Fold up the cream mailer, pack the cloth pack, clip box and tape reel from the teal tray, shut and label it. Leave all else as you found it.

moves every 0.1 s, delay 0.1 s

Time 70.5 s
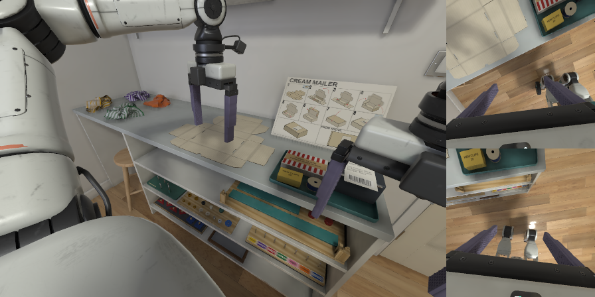C532 R550559284500600500566500425128e591508223 L489550357500600500566500425128e422492325 E549533

hold
E510501
E536503
E568505
E593507
E601508
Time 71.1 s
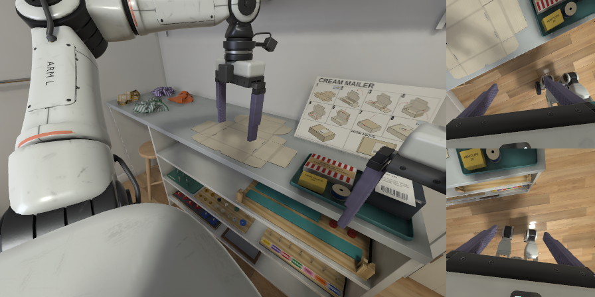C533 R559559274500600500552500415128e589508207 L512550357500600500552500415128e440492337 E559533

E586507
E555504
hold
hold
hold
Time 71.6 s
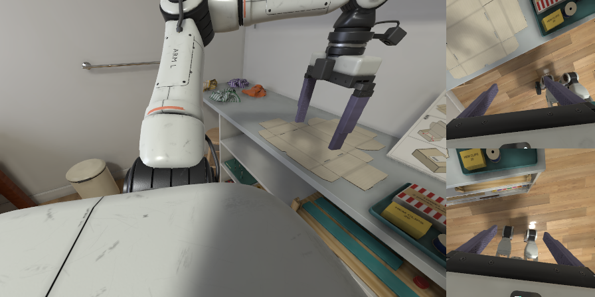C535 R570559250500600500519500402128e575507177 L555549344500600500519500402128e481491350 E579535

hold
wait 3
R500497500e500497500 L500497500e500497500
R500491500e500491500 L500491500e500491500
R500484500e500484500 L500484500e500484500
R500479500e500480500 L500479500e500480500
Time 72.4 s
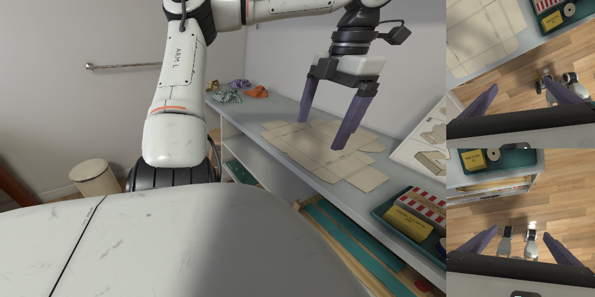C535 R571558250500600500518500402128e575508176 L556549344500600500518500402128e482492350 E580535

R500475500e499477501 L500475500e500478499
R500476500e499478501 L500476500e500478499
R500477500e500479500 L500477500e500479499
R500479500e500480500 L500479500e500479500
R500480500e500479500 L500480500e500479500
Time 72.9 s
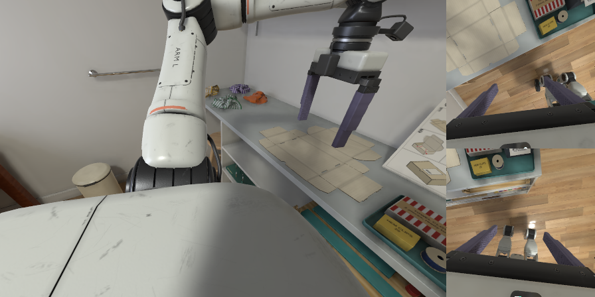C535 R571557250500600500518500402128e574506176 L556547344500600500518500402128e482490350 E580535

R500480500e500479500 L500480500e500479500
R500480500e500479500 L500480500e500480500
R500480500e500480500 L500480499e500480500
R500481500e500481500 L500481500e500480500
R500481500e500481500 L500480500e500480500
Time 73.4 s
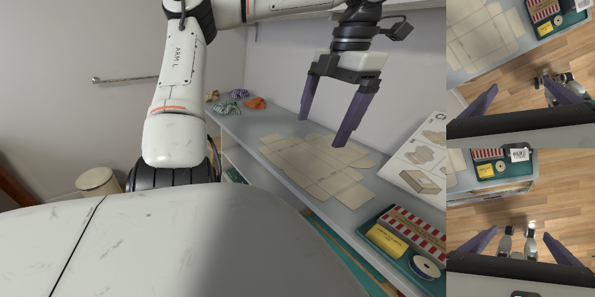C535 R571557250500600500518500402128e574507176 L556547344500600500518500402128e482491350 E580535

R500481500e500480500 L500480500e500480500
R500480500e500480500 L500480500e500480500
R500480500e500480500 L500481500e500481500
R500484500e501482500 L500484500e500482501
R500490500e502486499 L500490500e500486502
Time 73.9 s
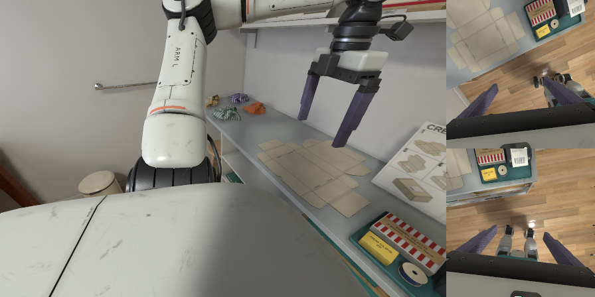C535 R571557250500600500518500402128e574507176 L556547344500600500518500402128e482491350 E580535

hold
hold
hold
hold
hold
hold
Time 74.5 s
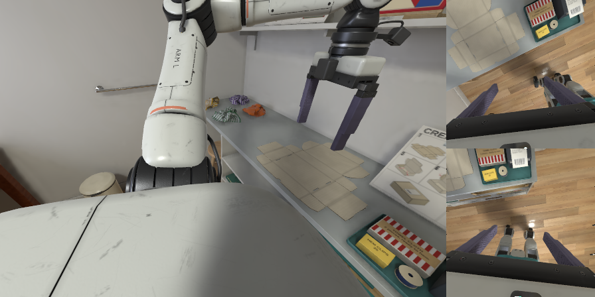C535 R571559250500600500518500402128e575507176 L556549344500600500518500402128e482491350 E580535

B500500504
B500500511
B500500519
B500500525
B500500532
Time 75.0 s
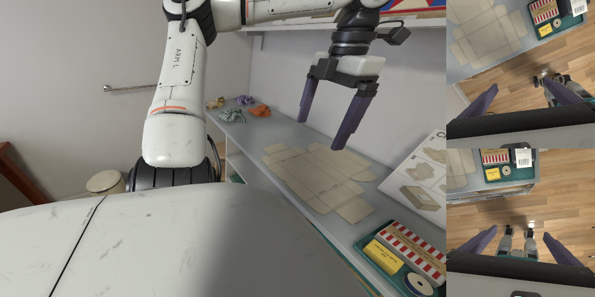C535 R571559250500600500518500402128e574507175 L556549344500600500518500402128e483491350 E580535

R500500501 B500500539
L499500501 B500500545
B500500551
B500500556
B500500561
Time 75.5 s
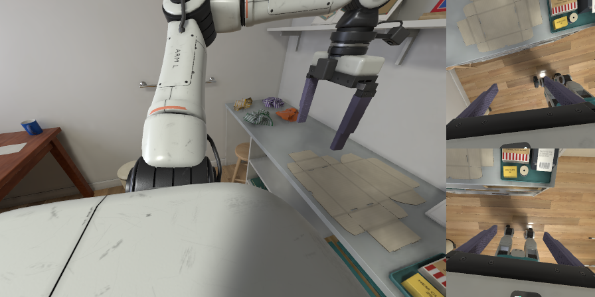C535 R571559250500600500518500402128e573507174 L556549344500600500518500402128e485491350 E580535

B500500566
L499500500 B500500570
R499499501 B500500574
B500500577
B500500579
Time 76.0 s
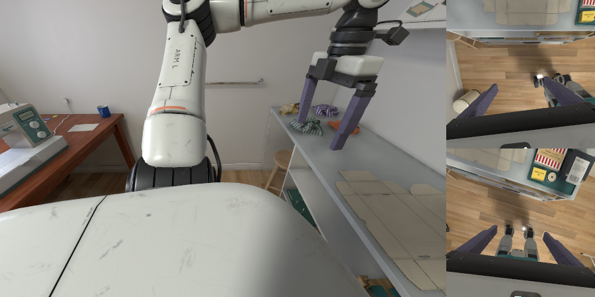C535 R570558250500600500518500402128e573507174 L556549344500600500518500402128e485491351 E580535

B500500581
B500500582
B500500582
B500500582
B500500581
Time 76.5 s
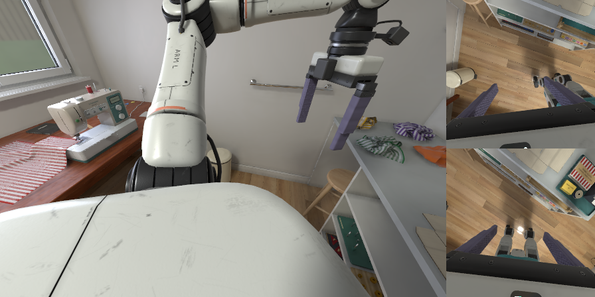C535 R570558250500600500518500402128e573507174 L556549344500600500518500402128e486491351 E580535

B500500580
B500500578
B500500575
B500500572
B500500568
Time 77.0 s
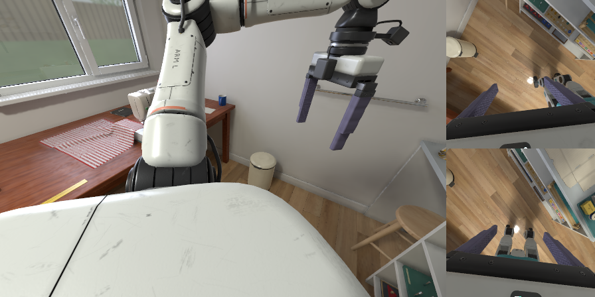C535 R570558250500600500518500402128e573507174 L556549344500600500518500402128e485491351 E580535

B500500563
B500500558
R500500499 B500500554
B500500548
B500500541
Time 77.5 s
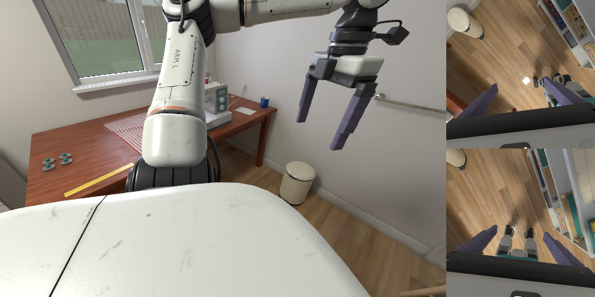C535 R570558250500600500518500402128e574507175 L556549344500600500518500402128e484491351 E580535

L501500500 B500500535
B500500529
L501500499 B500500522
B500500514
R501500499 B500500507
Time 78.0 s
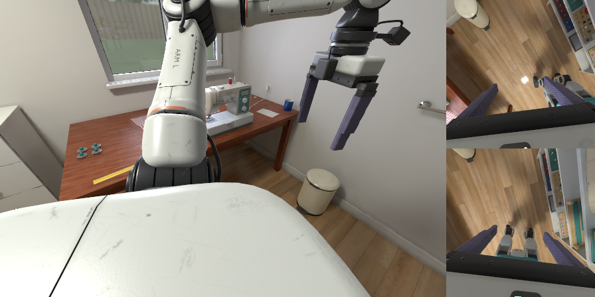C535 R570558250500600500518500402128e574507176 L556549344500600500518500402128e483491350 E580535

B503500502
B509500500
B519500499
B529500500
R502501500 B537500500
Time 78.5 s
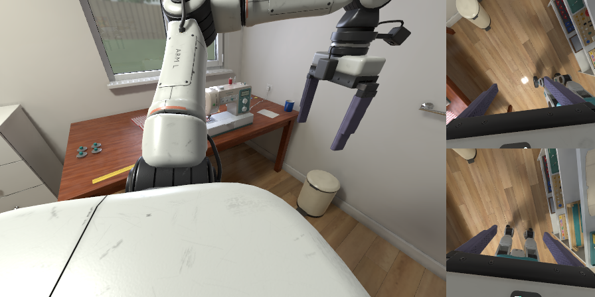C535 R571558250500600500518500402128e574507176 L557549344500600500518500402128e481491350 E580535

B544500500
L501500500 B551500500
B557500500
B562500500
B565500500
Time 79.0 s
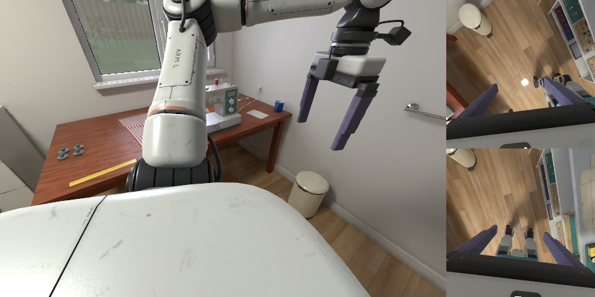C535 R571558250500600500518500402128e571507176 L557549344500600500518500402128e479491350 E580535

B567500500
B568500499
B567500499
B565500500
B562500500
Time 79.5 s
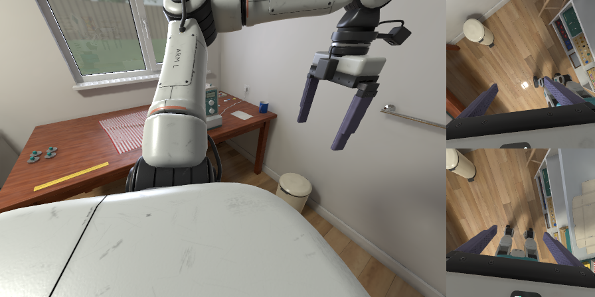C535 R571558250500600500518500402128e571507176 L556549344500600500518500402128e478491350 E580535

B557500500
B552500500
B545500500
B538500500
B529500500
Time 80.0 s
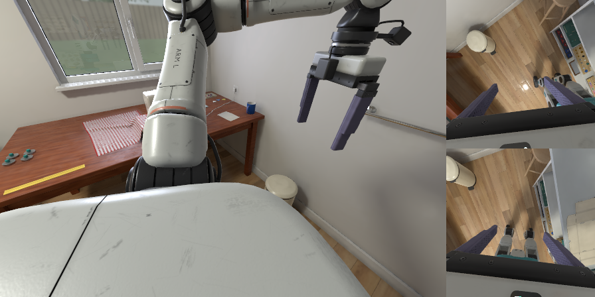C535 R570559250500600500518500402128e572507176 L556549344500600500518500402128e480491350 E580535

B520500500
B511500500
B503500498
B500500493
B500500485
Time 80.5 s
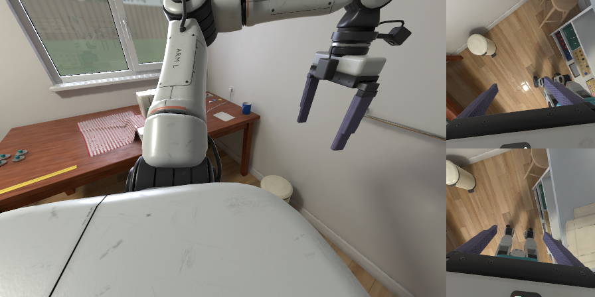C535 R571558250500600500518500402128e574507176 L556549344500600500518500402128e482491350 E580535

B500500476
B500500467
R500500499 L500500499 B500500459
B501500452
L501500499 B501500446
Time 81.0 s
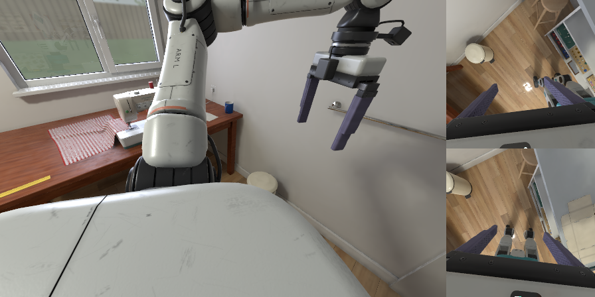C535 R571558250500600500518500402128e575507176 L557549344500600500518500402128e482491350 E580535

B500500440
R500500499 B500500434
L500499499 B500500429
B500500426
B500500423
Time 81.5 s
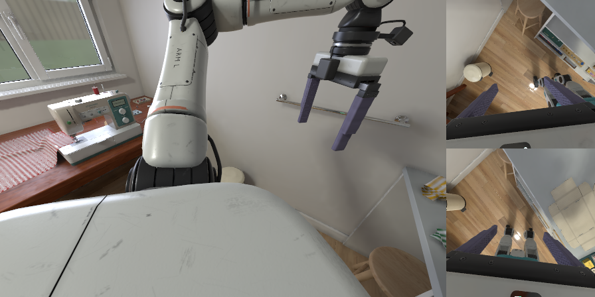C535 R571558249500600500518500402128e576507179 L557549343500600500518500402128e479491350 E580535

L500500500 B500500421
B500500420
B500500420
B500500420
B500500422
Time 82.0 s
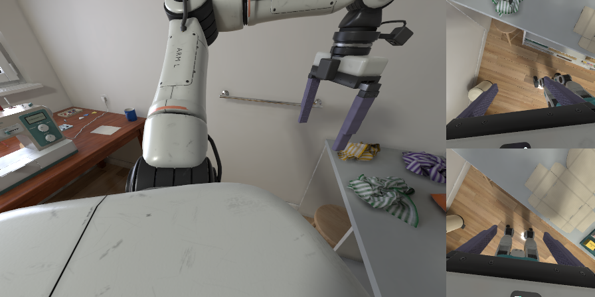C535 R571558249500600500518500402128e576507179 L557549343500600500518500402128e479491350 E580535

B500500425
B500500429
B500500433
B500500438
B500500444
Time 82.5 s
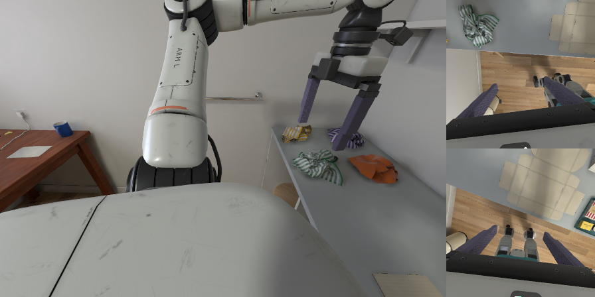C535 R571558249500600500518500402128e576507178 L557549343500600500518500402128e480491350 E580535

B500500451
L499500501 B500500458
R500500501 B500500465
B500500473
B500500482
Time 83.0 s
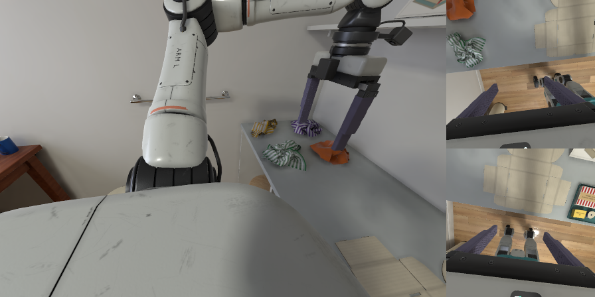C535 R571558250500600500518500402128e575507177 L557549343500600500518500402128e481491350 E580535

L499500501 B500500491
R499500501
hold
hold
hold
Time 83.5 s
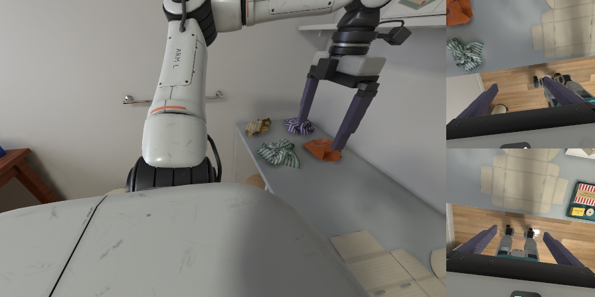C535 R570558250500600500518500402128e575507176 L557549344500600500518500402128e482491350 E580535

E499500
E487502
E465505
E436509
E407513
E380516
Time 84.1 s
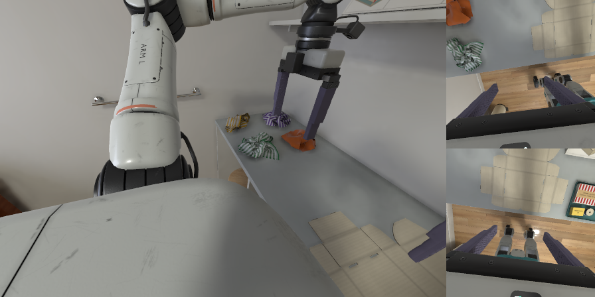C536 R566558262500600500535500406128e583506191 L536549352500600500535500406128e461490346 E570536

E359518
E345520
E338521
E339522
E347521
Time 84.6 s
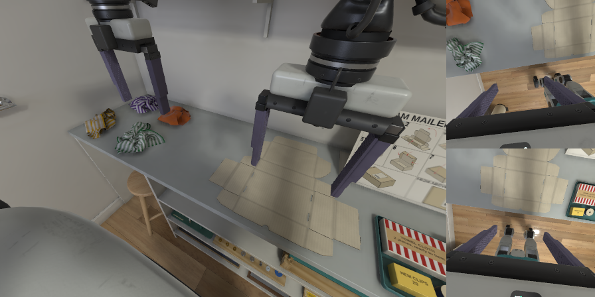C542 R522556303500600500592500460128e585504265 L436547344500600500592500460128e389488286 E524542

E363518
E385515
E412511
E444508
hold
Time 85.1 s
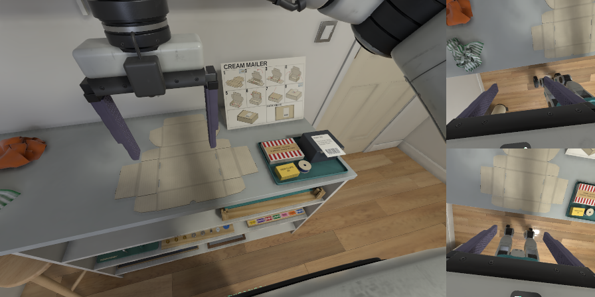C547 R472554304500600500597500525128e545503313 L380545283500600500597500525128e378487208 E486547

hold
hold
hold
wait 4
R498501498499501501500
R495503495497502502500
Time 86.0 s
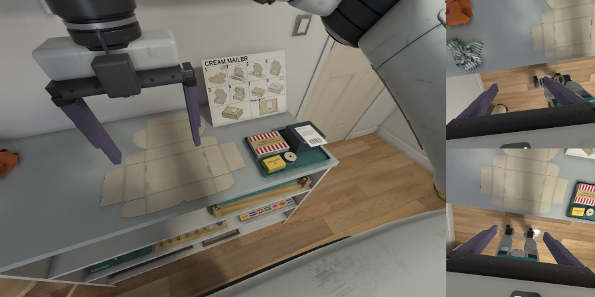C548 R468554302500600500595500531128e540503316 L377545276500600500595500531128e380487201 E482548

R492505491495503504500
R488506487492505506500
R485506484490507507500e503509504
R482505481488508508500e503510504
R479505478485510508500e503513505
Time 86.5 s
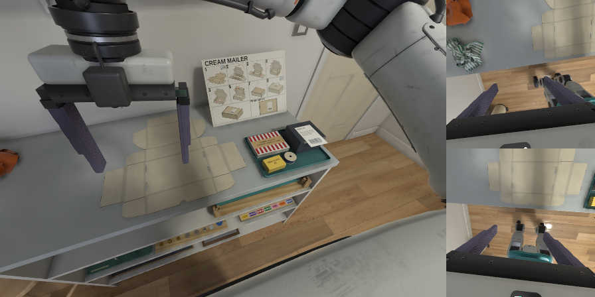C548 R461557296489599487597513521128e540506318 L376545276500600500595500531128e380487201 E482548

R477503475482512509500e504516506
R475499473480514510500e506519507
R473495472477516510500e506522507
R471490473474518509500e507525507
R469485475471519508500e507525506
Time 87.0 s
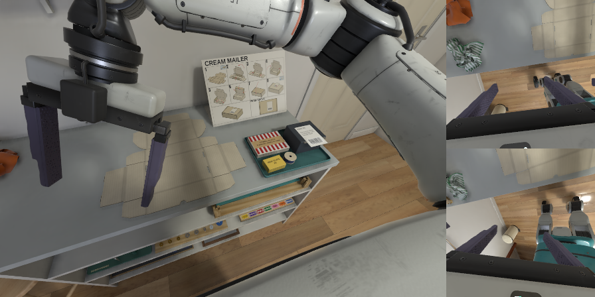C548 R448556281466584457594531486128e542515321 L376545276500600500595500531128e380487201 E482548

R469479478468521507500e507525505
R469474484464522506500e510531505
R470469492461523505500e511533504
R471466502459524503500e510532502
R473465513456525502500e513532501
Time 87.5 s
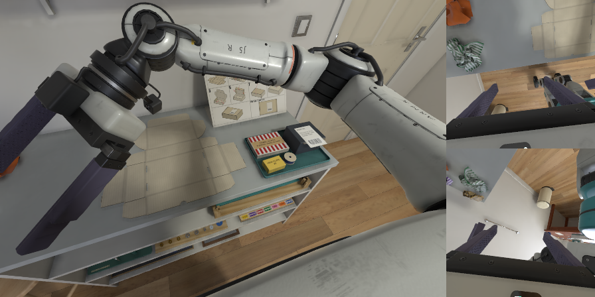C548 R431544272435541436574511433128e546531324 L376546276500600500595500531128e380487201 E482548

R476466525453525501500e513534499
R479469538451524500500
R484477550449524500500
R489488561447524499500
R496499570446523499500
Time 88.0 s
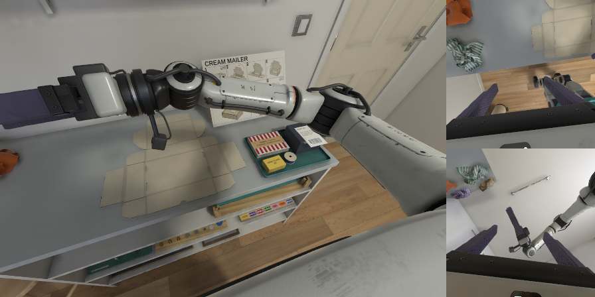C548 R419527292409490460537440430128e553548323 L377545276500600500595500531128e380487201 E482548

R503513575445523500500
R511528579445524500500
R519542579446525500500e516529487
R527556577446525500500e517523488
R535568570447526501500e516522487
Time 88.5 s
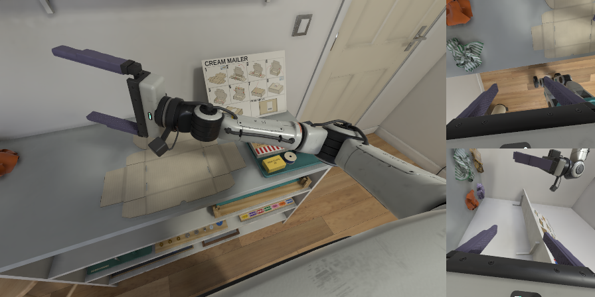C548 R424541334404482523520402509128e562566317 L377545276500600500595500531128e380487201 E482548

R544577561449528500500e516519487
R552582551451529499500e516514488
R558584540452530499500e515509491
R564582529455531498500e515502495
R567573518458531496500e514495500
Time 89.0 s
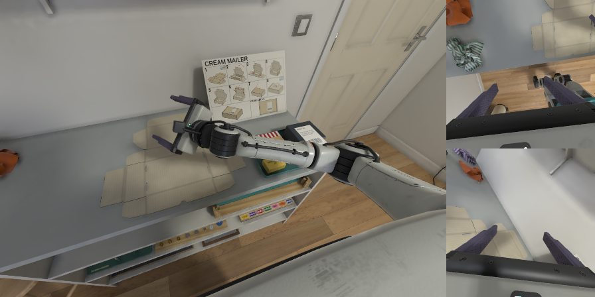C548 R452586363431530566545446571128e572575311 L376545276500600500595500531128e380487201 E482548

R563558509463528495500e512489503
R557542502469525495500e510485506
R550528498474522495500e508483507
R543517494477519495500e507482508
R538508492480516495500e506481508
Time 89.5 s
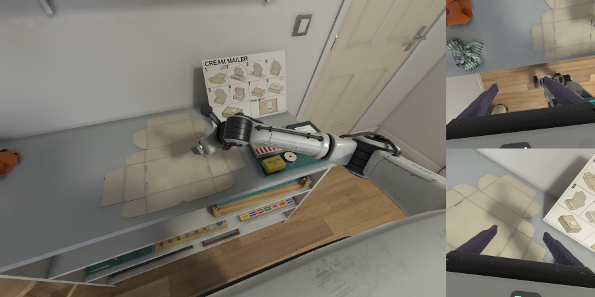C548 R484612365467574558577485562128e579570311 L377545276500600500595500531128e380487201 E482548

R533503492482514496500e506481507
R528498491484513497500e505482506
R525495490486511497500e504483506
R521494489488509497500e504485505
R518493490489508497500e503487504
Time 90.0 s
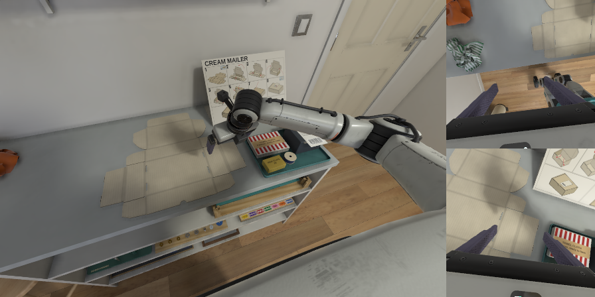C548 R501612360484591538590497544128e583560315 L376545276500600500595500531128e380487201 E482548

R516493491490507498500e502488503
R513493492492506498500e503490502
R510494493494505499500e503493501
R507496494495503499500e502494501
R505497496497502499500
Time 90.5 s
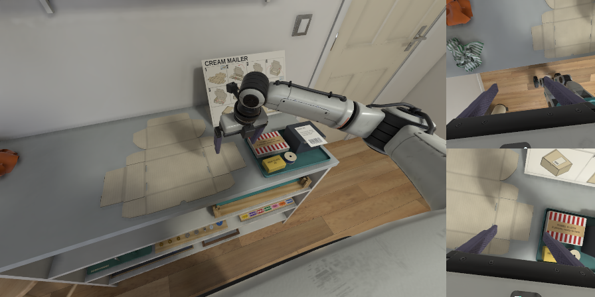C548 R508608355491596525594500534128e585554316 L377545276500600500595500531128e380487201 E482548

R503498497498501499500
hold
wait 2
L499500500
L496501499501499500500
L490502497502497500500
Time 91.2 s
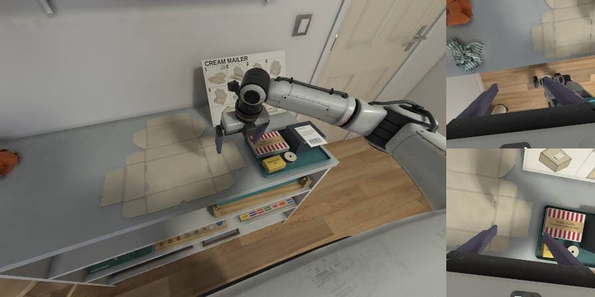C548 R509608354492597523595500532128e585553316 L376545276500600500595500531128e380487201 E482548

L483504494503494499500
L477507492504492498500
L473511490504490498500
L470515489505489498500e491521483
L467521488505488497500e491526482
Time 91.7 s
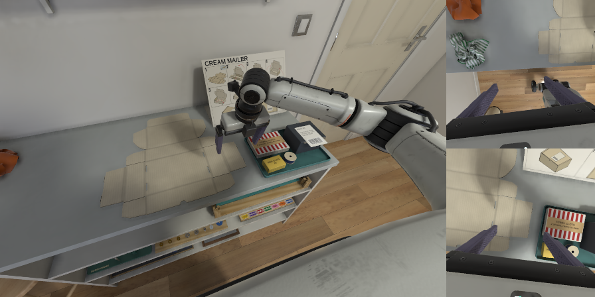C548 R509608354492597523595500533128e585553316 L366548272502600506590495543128e376494195 E482548

L467528489505488496500
L470535491505488495500
L474542495504489495500
L480549500503490495500e489546497
L488554508502492494500e489551505
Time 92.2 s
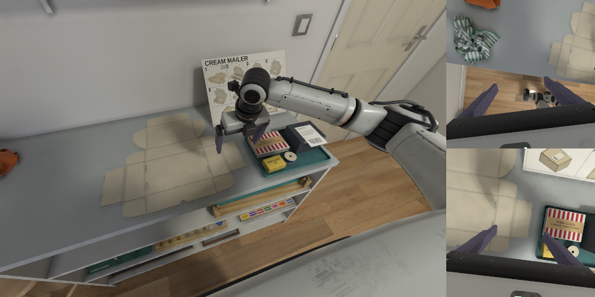C548 R509607354492597523595500533128e585553316 L350565267508598517578483561128e370514186 E482548

L497556517501495494500e491551513
L506556526500498495500e493549521
L515554534500500497500e496546529
L522548544500503499500e499540535
L529543549499505500500e501533543
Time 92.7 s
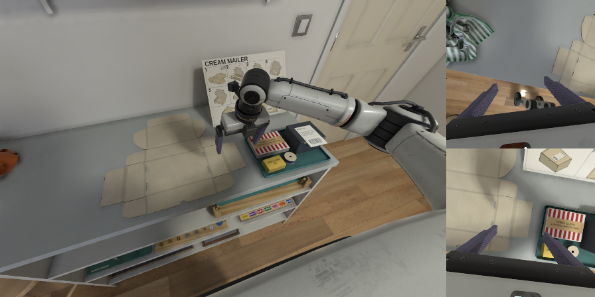C548 R509608354492597523595500532128e585553316 L350596278517596520570473566128e366542195 E482548

L533533554500507502500e504527547
L536525555501509504500e507521548
L537517554501510507500e509514548
L536509553502510509500e511507548
L534502551502510509500e513501545
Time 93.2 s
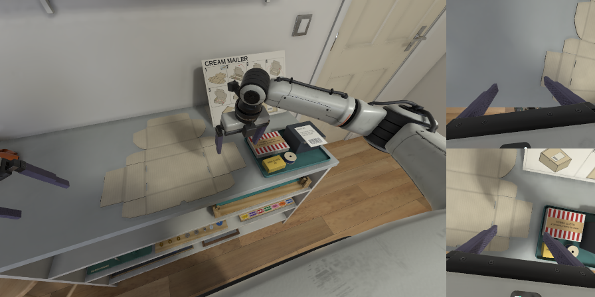C548 R509608354493597523595500532128e585553316 L368613307515597517581478555128e369556222 E482548

L531497546503510510500e513497541
L528494541503509510500e513495536
L525491535503508510500e513493532
L520490529503507509500e511491525
L515491523503505507500e509493518
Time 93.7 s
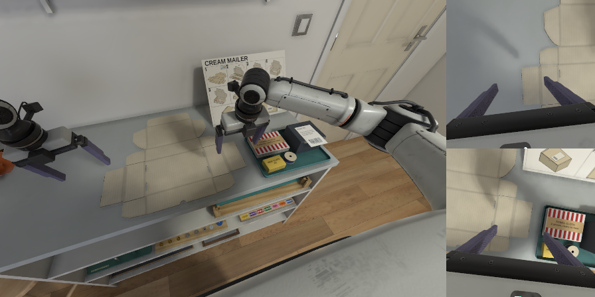C548 R509608354493597523595500532128e585553316 L384611332500598519592493539128e376554245 E482548

L511493517503504505500e507495514
L507495511502503504500e504496508
L503498505
hold
hold
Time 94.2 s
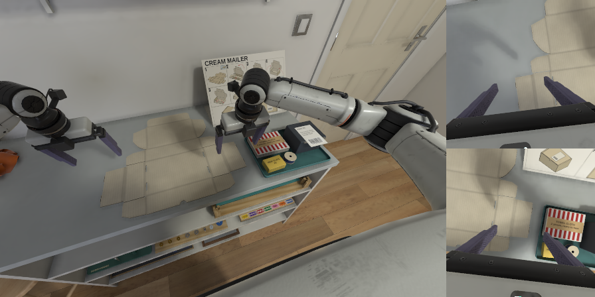C548 R509608354492597523595500533128e585553316 L390608340492597523595500532128e379551252 E482548

R499501504500500500460
R495507520
R490513537500501500460
R487515545500501500460
R487515547501500501460 L500503502500500500460
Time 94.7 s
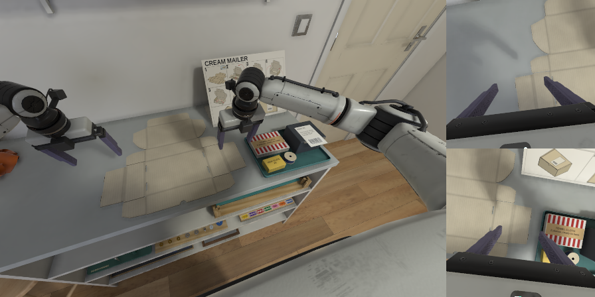C548 R507611363493597522595500532092e580554318 L390608340492597523595500532128e379551252 E482548

R487516546501500501460 L499518514500500500460
R488519544501500500460 L498535525500500499460
R490529535501500500466e469503503 L497545525500501499460
R494537522 L497546518500501500460
R498532509 L498537508501500501460
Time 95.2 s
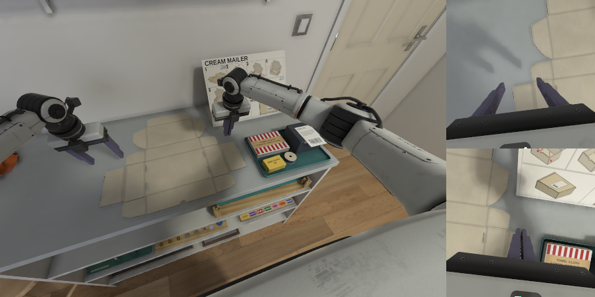C548 R500622385492597521595501532000e562555321 L389621348493597522595499532088e386555258 E482548

R500523500 L500526500501500501460
R502512493 L502513492501500500460
R504504487 L504504487501500500460
R506502482 L507502482500500500473
R508502480 L509502480
